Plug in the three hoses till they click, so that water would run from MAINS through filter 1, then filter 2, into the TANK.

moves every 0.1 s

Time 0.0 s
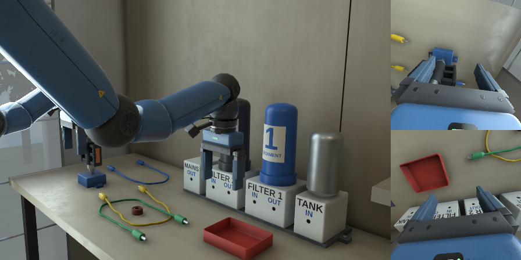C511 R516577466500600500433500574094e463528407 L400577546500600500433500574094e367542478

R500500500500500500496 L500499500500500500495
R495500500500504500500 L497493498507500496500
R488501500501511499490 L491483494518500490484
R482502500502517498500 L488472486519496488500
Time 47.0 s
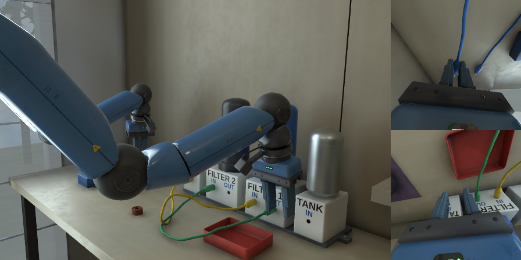C511 R547584439515598514434500575036e467549402 L450588572494598521406501467016e398552507

L507495447501520498500
L507495447501520498500
L507495447502520498500
L508496447502519498500
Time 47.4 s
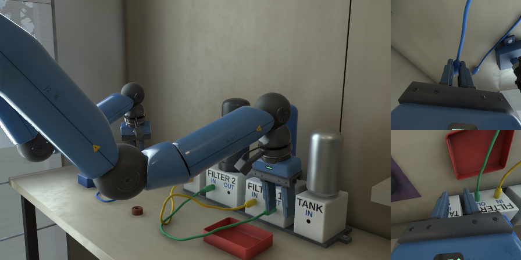C511 R547584439515598514434500575036e467549402 L453585549504597524400505497016e390560493

L510496447501518498500
L511497447501518498500
L512497447501518499500
L513498448500517499500
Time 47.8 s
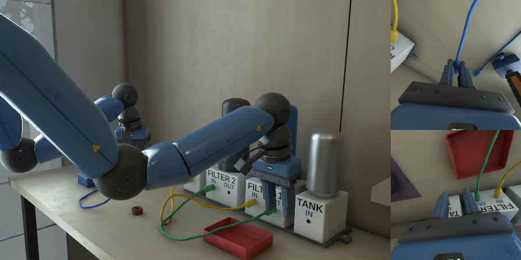C511 R547584439515598514434500575036e467549402 L457584526513596525403507524016e384563483

L515499448500516499500
L517500448500515500500
L518500449499514500500
L521500451499513500500
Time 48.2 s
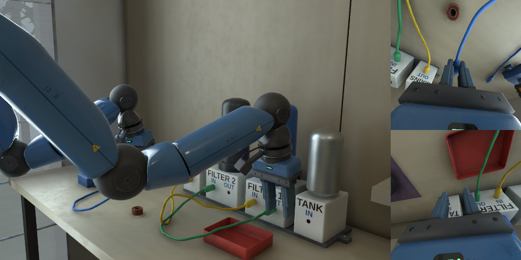C511 R547584439515598514434500575036e467549402 L464583503519596521411507546016e384564477

L525501453499513501500
L531501457499512502500
L536501461499512503500
L542501469500511503500
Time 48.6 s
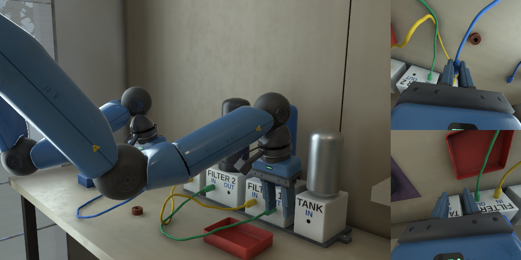C511 R547584439515598514434500575036e467549402 L477584483519597517421505561016e393561473

L547501478500509503500
L550500487500508503500
L551500494500507502500
L550505499499506502500
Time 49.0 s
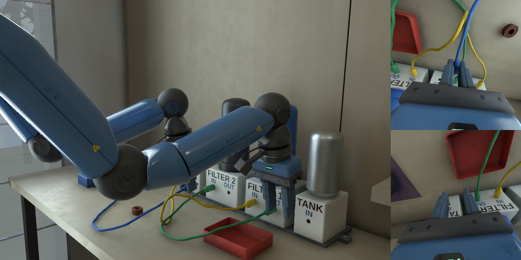C511 R547584439515598514434500575036e467549402 L499585476516598515430500571016e413551470

L547512503499505501500
L535517507500503500500
L521519510
L509514509
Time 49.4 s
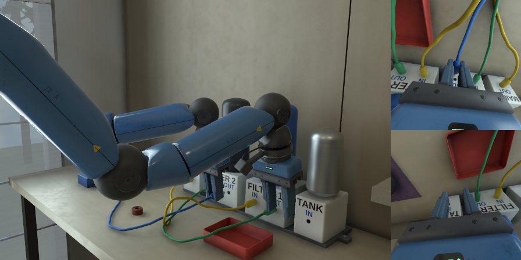C511 R547584439515598514434500575036e467549402 L514592478515598514433499575016e426540471

hold
hold
hold
hold
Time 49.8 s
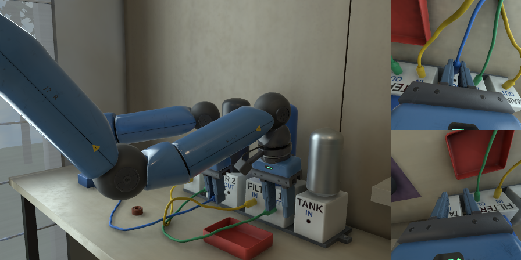C511 R547584439515598514434500575036e467549402 L515593479516598514433500574016e426539472

hold
hold
L501500501
hold
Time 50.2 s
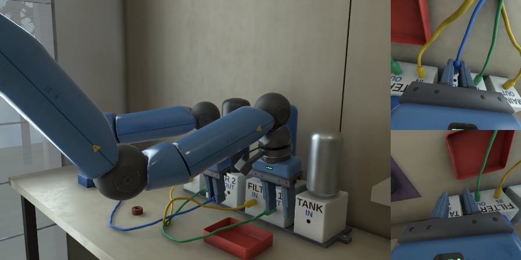C511 R547584439515598514434500575036e467549402 L515593479515598514433500574016e426539472

L500499500
hold
hold
L501500505
L503500511
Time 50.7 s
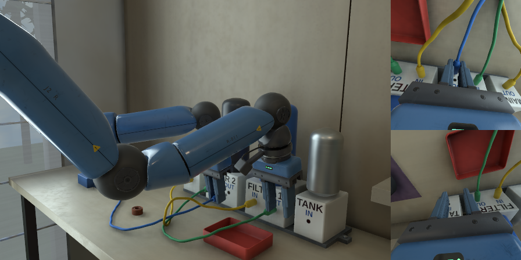C511 R547584439515598514434500575036e467549402 L515593480515598514433500574016e426539472

L504499510
L504499507
L504500505
L505499504
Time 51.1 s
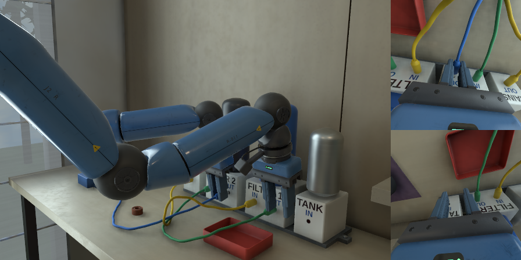C511 R547584440515598514434500575036e467549402 L517593483515598514433500574016e428537474

L505499504
L506499505501500499500
L504500504
hold
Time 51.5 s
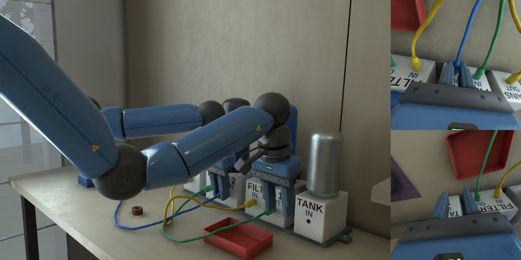C511 R546584439515598514434500575036e467549402 L518593484515598515433499574016e430535474

hold
hold
L507500506
L511500510
